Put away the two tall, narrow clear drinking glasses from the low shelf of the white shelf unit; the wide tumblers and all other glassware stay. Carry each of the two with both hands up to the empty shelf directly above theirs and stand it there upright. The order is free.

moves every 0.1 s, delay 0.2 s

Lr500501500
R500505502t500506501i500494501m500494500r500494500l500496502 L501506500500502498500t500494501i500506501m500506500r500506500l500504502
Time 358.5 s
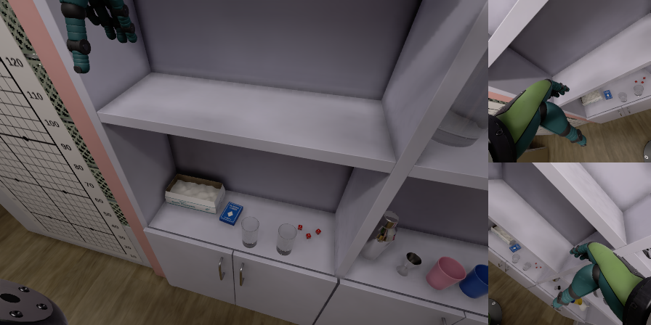C542 R550505320500600501513500599096t515488623i521606624m504606625r487607622l472604602e602501247 L454528340500600500486500401096t515512623i521394624m504394625r487393622l472396602e378513287

R500513504499500501500t500508501i500492501m500495500 L503514501499505495500i500507501m500501500
R500522509497500502500t500513503i500493502m500495500r500494500l500495502 L508525503498508493500t500487503i500507502m500506500r500506500l500505503
R500530513495500502500t500503500i500498500r500499500l500502499 L513534504498511491500t500497500i500502500m500503500r500502500l500498499
R500540516493500503500t500502500i500498500m500495500r500496500l500499501 L520542506497514489500t500497500i500503500m500505500r500504500l501500500
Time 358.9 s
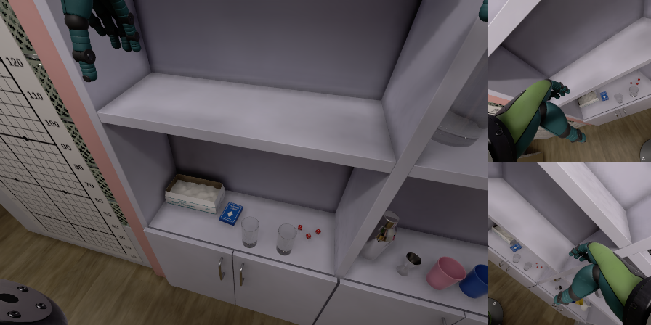C542 R550510322498600499513501599089t515496625i521598626m504601625r488601622l472600604e604504248 L456534340506600498479499402091t515505625i521401626m504397625r487399622l472400604e375522291

R499546518492500504500t500506500i500497500m500498500l500497502 L527549508495516488500t500501500i500501500m500501500l500503501
R499550518491501504500t501524500i500489501m500493500e503522515 L531553508494516489500t500484501i500507501m500506500l500504502
R498552516492501505500t500502500i500499500m500499500l500501500e504522513 L531554507493516490500t500500499i500501500m500503500l500498499
R496553511494501506500t500492499i500502499m500499500l500499500 L530556504492515490500t500494500i500502500l500501501e520575521
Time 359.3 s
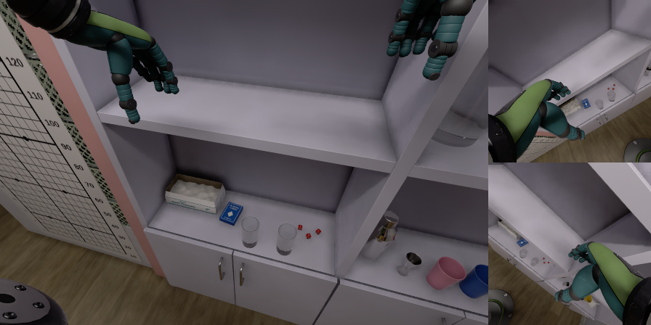C542 R549527328494599489513512598080t515501625i521595626m504598625r488597622l472598605e605511253 L466551342520597490460498408085t515502625i521403626m504401625r488403622l472401605e374542301

R495554505496502507500i500506499 L528557501492514490500t500485499i500509500m500505500e519570508
R493556499498503508500 L524558498492512490500t500505499i500498499m500499500
R491558494500504509500 L520558496492510489500m500499500
R492561490502506511500 L515557496492508489500
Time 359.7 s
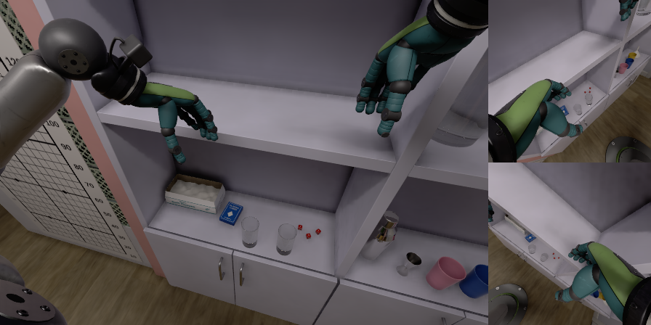C542 R547553331483597481514522597082t515499625i521596626m504596625r488597622l473594608e610526258 L481578342531590471438496421064t515488625i521411626m504407625r488403622l472403606e384581310

R492562489503507512500e522540487 L510555498493505489500
R494562491504508513500e520540485 L508552502494502490500t500502500
R496563494505510513500e517543484 L507551506495500491500
R499563497505510512500e514545484 L509548510497499492500
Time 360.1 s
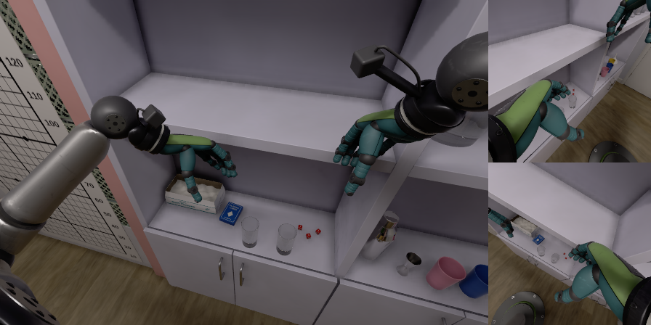C542 R543577328467593486518521596083t515498625i521596626m504596625r488597622l473593608e617539255 L486598340541581459431498427082t515502624i521404625m504404625r488403622l472403606e388599301

R500563500505510512500e510546485 L510546513498498493500
R501562503505511511500 L512544516498497495500
R502564503505512509500 L514544519499496495500
R502563504506512508500 L517544520499495496500
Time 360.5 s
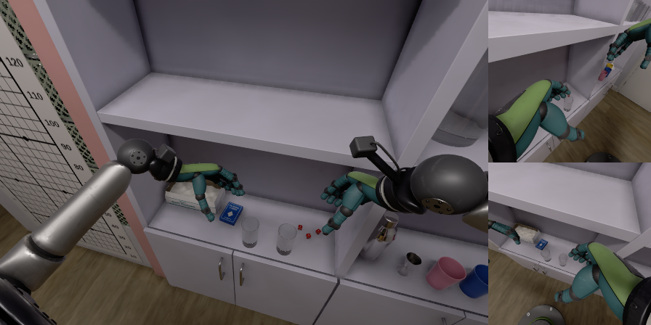C542 R542604328449586499529518594083t515498624i521596626m504596625r488597622l473593608e623558248 L491618345551573456433502426083t515502624i521404625m504404625r488403622l472403606e394613291

R502562505506511507500e494549485 L519544521499495497500
R503563506506512506500e489550486 L522544522499495498500
R503562508506514504500e484552486 L523543523498494498500
R503562510506515502500e478554487 L526542523498494499500
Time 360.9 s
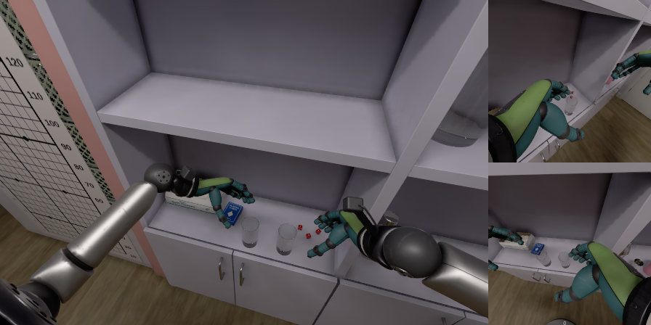C542 R542631331440579515543515589083t515498624i521596626m504596625r488597622l473593608e622580241 L499637354558569458438504422083t515502624i521404625m504404625r488403622l472403606e404622290

R504561513506516501500e472552489 L527540522498494499500
R506560516505518499500e467549493 L527539522499494500500
R507558518504519497500e461545498 L526537521499494500500
R507554520503518496500e459539502 L524532519499494501500
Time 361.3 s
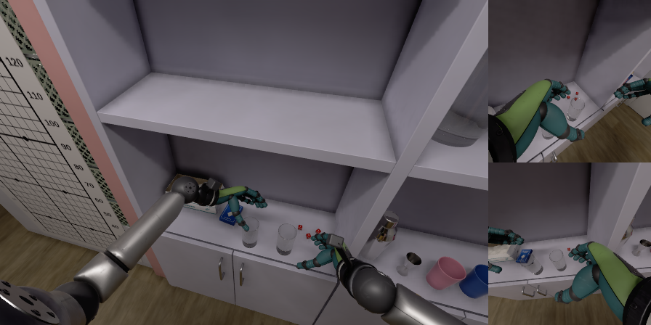C542 R544661337445575537564509576083t515498624i521596626m504596625r488597622l473593608e609607236 L513657366564566461445503416083t515502624i521404625m504404625r488403622l472403606e422629293

R506547519502517496500e459531507 L521527516499494501500
R505538518501516496500 L517523514499495501500
R504530516500514495500 L513519511499496501500
R502521513500510496500 L509514509500496501500
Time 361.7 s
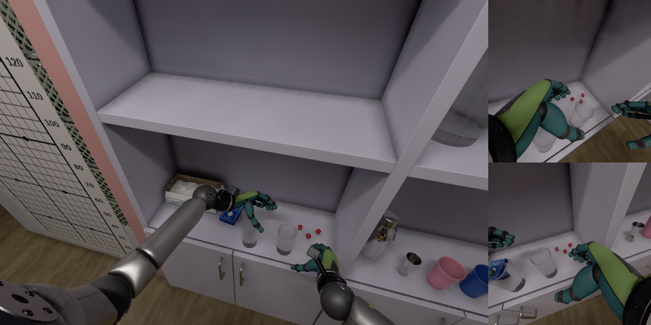C542 R547682345459576551581504559083t515498624i521596626m504596625r488597622l473593608e592621238 L522669373566566464452500412083t515502624i521404625m504404625r488403622l472403606e435631297

R501513510500507497500 L507509506
R501508506500505498500 L504506503
L501502501500499500500
hold
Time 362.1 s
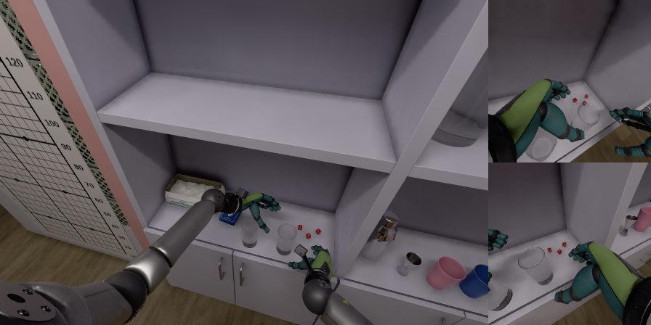C542 R548689349468577555587501549083t515498624i521596626m504596625r488597622l473593608e583624241 L525674376567567467455500411083t515502624i521404625m504404625r488403622l472403606e439631299

hold
R500500502500499500500m500499500l500502499
R497504507500496500500t500501500r500497500
R495508514500493499500t500508501i500496501m500498500
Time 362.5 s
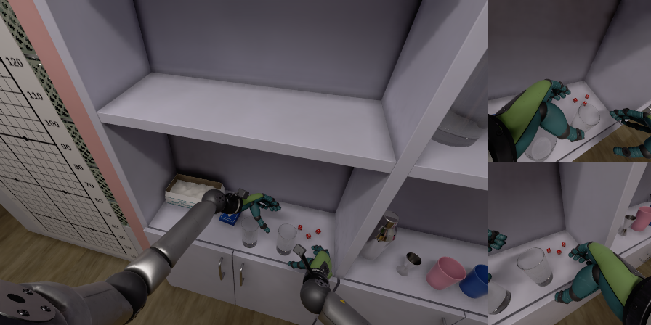C542 R548689349469577555587500549083t515498624i521596626m504596625r488597622l473593608e582624241 L526674376567566467456500410083t515502624i521404625m504404625r488403622l472403606e439631298

R496510519500488499500t500502500i500498500m500498500r500498500e496491518
R497510522499485500500t500505500i500498500
R497511525499484500500t500513500i500494500m500496500
R492512526500486500500t500499500i500501500m500499500
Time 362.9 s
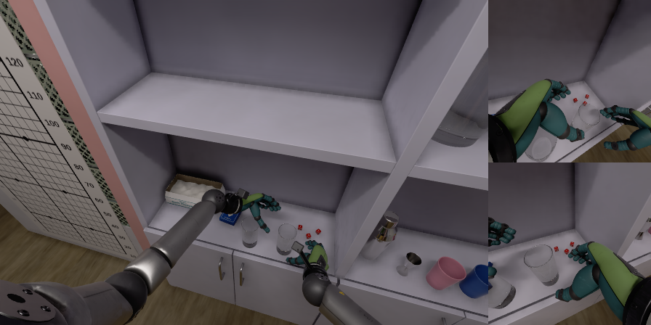C542 R546693356462578550580500561077t515502625i521593626m504594625r488594622l473592608e581622246 L526674376567567467456500410083t515502624i521404625m504404625r488403622l472403606e439631298

R488513523t500495500i500501500
R484514518t500491499m500502500
R485512512500501499500m500501500e464496517
R489508509500502499500
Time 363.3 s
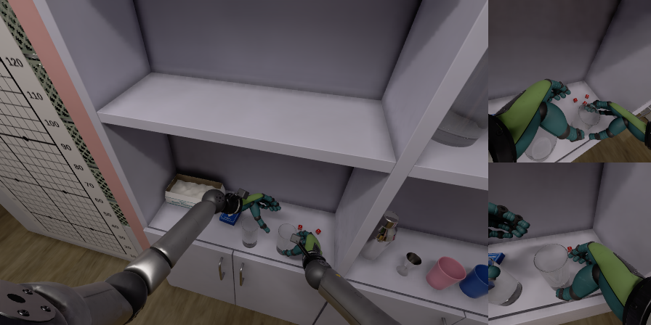C542 R541699367455578544569500572076t515502625i521593626m504593625r488594622l473592608e567618259 L526674376567567467456500410083t515502624i521404625m504404625r488403622l472403606e439631298

R495503506
hold
hold
Rt500504500m500497500r500497500l499496501 Lt500501500i500499500m500499500r500499500l500499500
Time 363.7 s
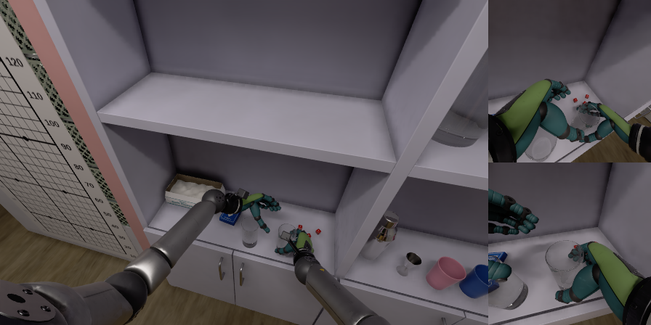C542 R538701369456578544570499571078t515500624i521593626m504593625r488594622l473592608e559617262 L526674376567567467456500410083t515502624i521404625m504404625r488403622l472403606e439631298

Rt500506500i500497499m500495500r500495500l499494501
Rt500506500m500495500r500495500l499495501 Lm500499500
Rt500506500i500497500m500495500r500495500l499499499
Rt500505500i500494500m500495500r500495500l499502499
Rt500505500m500495500r500495500l499503498
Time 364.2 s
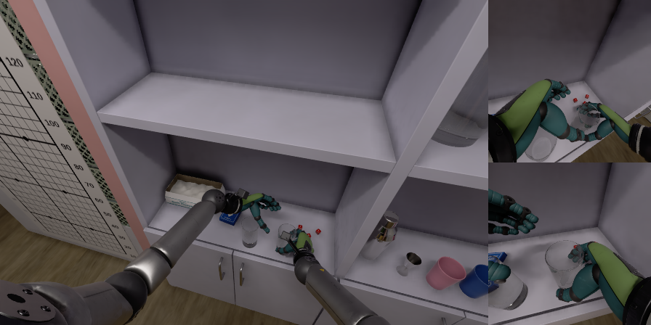C542 R538701369456578544570499571069t515505624i521590625m504589625r488590622l473584611e559617262 L525674376567567467456500410085t515503624i521403625m504404625r488402622l472404606e439631298

Rt500505500i500495500m500495500r500495500l499504498
Rt500500501i500495500m500495500r500495500l499504498
Rt500499500i500495500m500495500r500495500l499508498
Ri500495500m499500500r500495500
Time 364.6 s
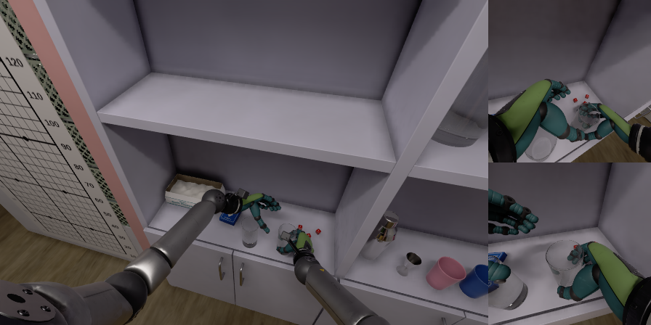C542 R538701369456578544570499571057t515511624i521584625m504582625r488583622l473582611e559617262 L525674376567567467456500410085t515503624i521403625m504403625r488402622l472404607e439631298

Rt500499500i500495500m500501500r500495500
Ri500495500r500495500
Rt500509500i500497500m500497500
Rt501525497i500491499m500493499
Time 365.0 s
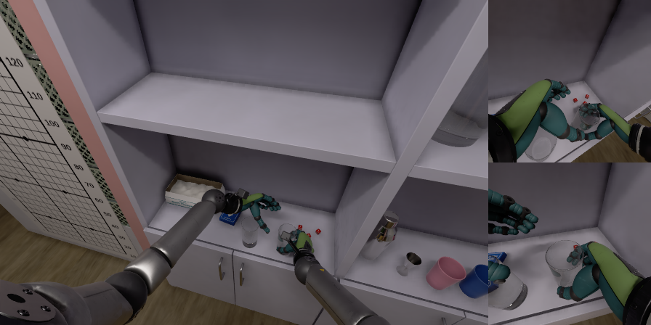C542 R538701369456578544570499571057t515508624i521579625m504581625r488577622l472590609e559617262 L525674376567567467456500410085t515503624i521403625m504403625r488402622l472404607e439631298

Rt503538492i500484497m500489498l500499500
Rt503539490i499480496m500489497
R501500499t503539489i499477495m500486497r500499500l500498500
R504501498i499476495r500495499l500498501
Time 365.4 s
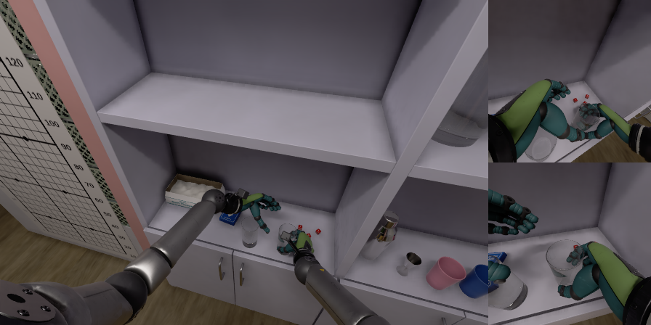C542 R538701369456578544570499571051t515513625i521579626m504580625r488575622l472590609e559617262 L525674376567567467456500410085t515503624i521403625m504403625r488402622l472404607e439631298

R509502496m501486497l500497501
R517502493500499500500r500495499
R525502491l501500500 L501501501
R527502494 L506504500500501500500
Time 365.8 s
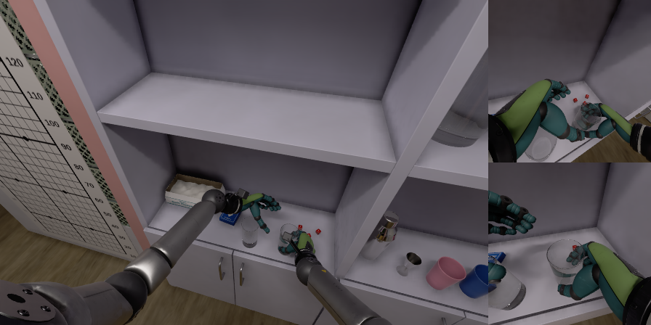C542 R540701369456578544570499571051t516514625i521579625m504579625r487573621l472587610e561617261 L526674376567566467456500410085t515503624i521403625m504403625r488402622l472404607e439631298

R523502498499502500500 L514508498500503499500
R512502501 L524514494500504499500
R503502500500503500500t500539489l500501500 L531519489499505500500
R501502497 L534521485499504500500
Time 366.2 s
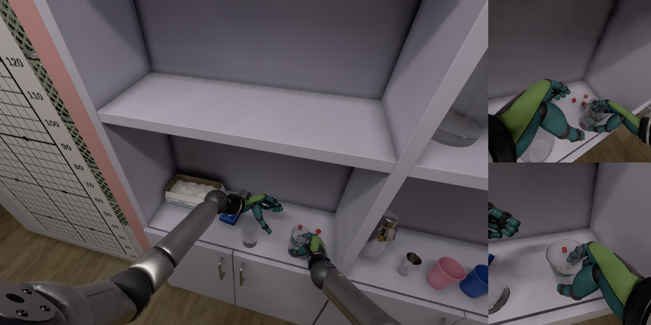C542 R549701366456578544570500571050t517513625i521579625m504579625r487572621l473587610e569618259 L528676376567566466454500411085t515503624i521403625m504403625r488402622l472404607e442631299

R502502494500502500500 L532521483500502500500
R503502494 L526518484501501500500
R503502495 L520514487500501500500
L514509492
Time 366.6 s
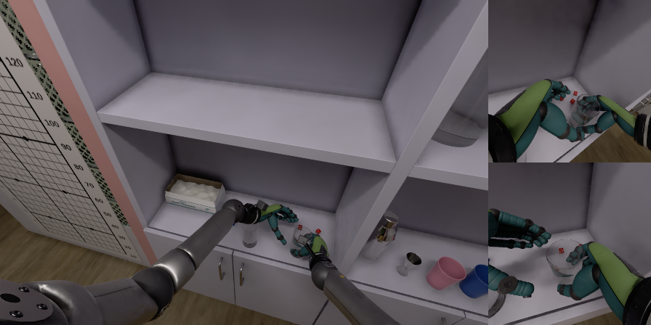C542 R550701365457578546573499569051t516513625i522579626m504579625r487572621l473587610e570619257 L543685369565566461449500414085t515503624i521403625m504403625r488402622l472404607e455631299

L509505495
L504503497
hold
hold
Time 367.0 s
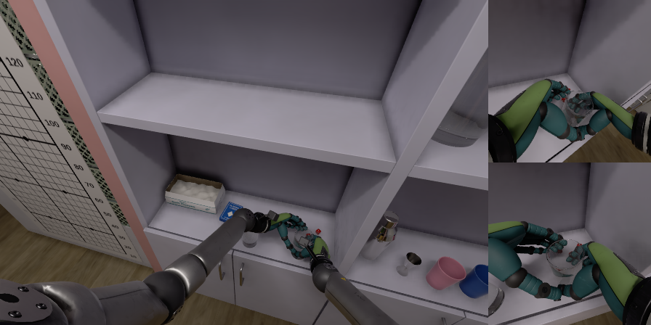C542 R551701365457578546573499569051t516513625i522579626m504579625r487572621l473587610e571619256 L549689366565566461449500414085t515503624i521403625m504403625r488402622l472404607e459631298

hold
L507500499t500494500i500506500m500505500r500505500l500505502
Rt499539489r501497500 L513500497
L511500497500501500500i500506500m500505500r500505500l500505502
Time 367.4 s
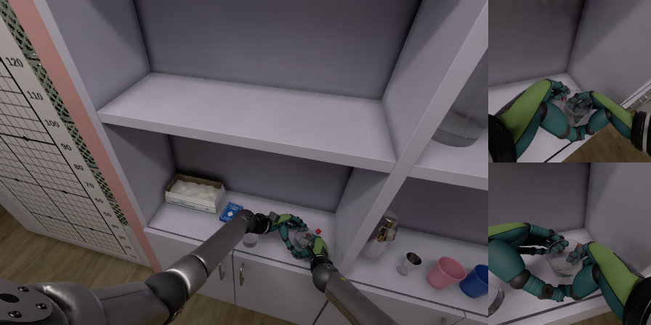C542 R551701365457578546573499569051t516513625i522579626m504579625r487572621l473587610e571619256 L549689365565566461449500414085t515503624i521403625m504403625r488402622l472404607e459632298

Lt501493500i500506500m500505500r500505500l500506501
Li500506500m500505500r500505500
Lt502492501i500506500m500505500r500505500l500504500
Lt502492501i500506500m500505500r500505500l500503500
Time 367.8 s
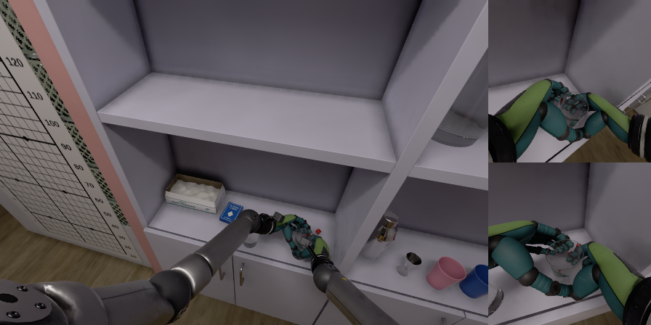C542 R551701365457578546573499569051t515513625i522578626m504579625r488572621l473587610e571619256 L552689365564566460448500415075t513501624i521412625m504410625r488409621l473413610e461631299

Li500506500m500505500r500505500l500504500
Li500505500m500505500r500505500l500504500
Li500500501m500505500r500505500l500503500
Li500499500m499500500r500505500l500503500
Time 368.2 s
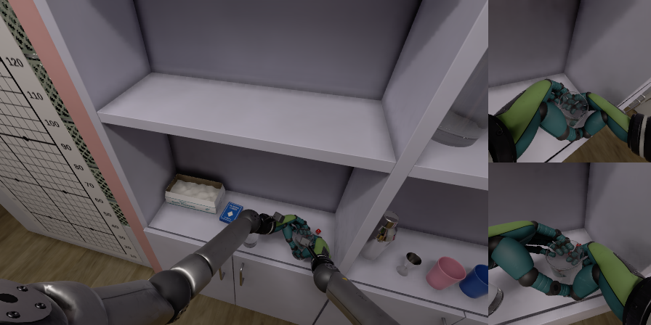C542 R551701365457578546573500569051t515513625i522578626m504579625r488572622l473587610e572619256 L552689365564566460448500415068t513500624i521418625m504416625r488416621l473418610e461631299

Li500503500m500501500r500505500l500502500
Lt502490501i500505499m500502499
R498501500 L501499499
R498495499e507497501 L501494499r500501500
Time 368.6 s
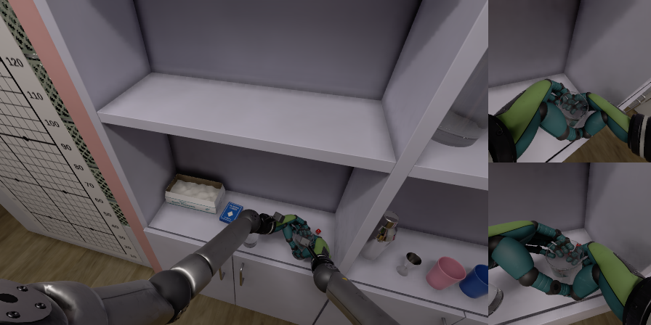C542 R551701365457578546573500569051t515513625i522578626m504579625r488572622l473587610e572619256 L552689365564566460448500415067t513500624i521419625m504417625r488421622l473421610e461631299

R498487498 L500486499500499500500t503490501i500503500m500502500
R496476497500500500500t504539489 L498476497501498500500t503491500i500504500m500502500r500501500l500501500
R494467494500499500500 L495468494501498500500t503491500i500505500m500503500l500502500e470504496
R491459488500498500500e537486491 L492459489500497500500t502491500i500507500m500504500r500501500l500503500e464503495
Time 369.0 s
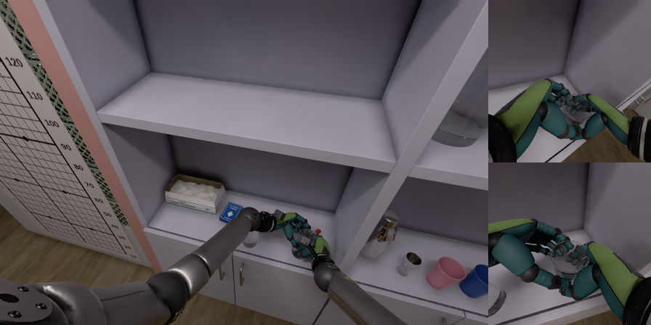C542 R551696364457578546573500569050t512513624i522577626m504579626r488574622l473587610e578617255 L552683364564566461448500414058t513493625i521421625m504420625r488422622l473422610e457632297

R489454484500497500500e538484491 L490454485500497500500t501489500i500509499m500504500r500502500l500503500
R489452481500497500500e534484490 L490453481500497500500t500487499i500510499m500504500
R488452480500497500500e531483491 L489452481500497500500t500485499r500502500l500502500
R488453479500496500500 L489453480500497500500t500483499i499510499r500502500
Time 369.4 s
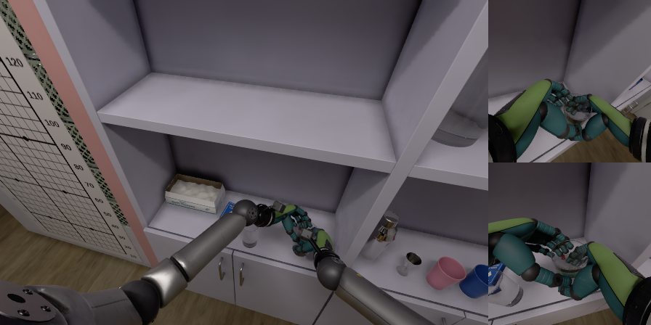C542 R547677357456578545571499571049t514514625i521576626m504579626r488575622l473587610e594611250 L548664357566566464452500412055t514492625i521422625m504423625r488424622l473425609e443634293

R489452478 L490453479500497500500t500482498i499511498m500503499r500502500
R490452478500497501500e522482493 L491453479t500481498r500502500
R491453478500497501500e521481495 L492454480500498499500t501479498i500511498r500502500
R492452477500498500500e519481495 L493453479
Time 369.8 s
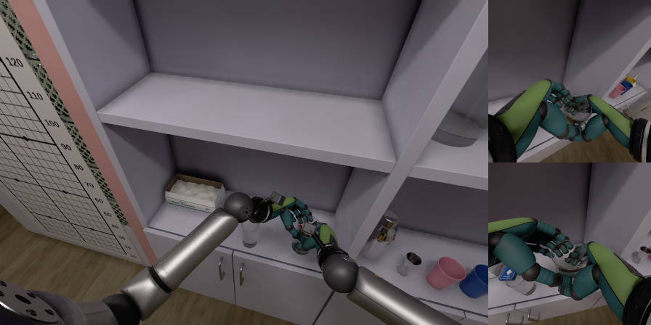C542 R542657348454578543568499574049t515514625i521577626m504579626r488575622l473587610e604604247 L543644347567566467455500411054t514493624i521423625m504424625r488427622l472426609e436635288

R493453477e517482496 L495453479500499500500t500477497i500512498m500504499r500503499
R495452478500499500500e516481497 L497452481t500476497i500513498
R497451478t504538489i498479495r501493498e514481497 L499451481t500474497
R498450479e513480499 L500451482500501500500
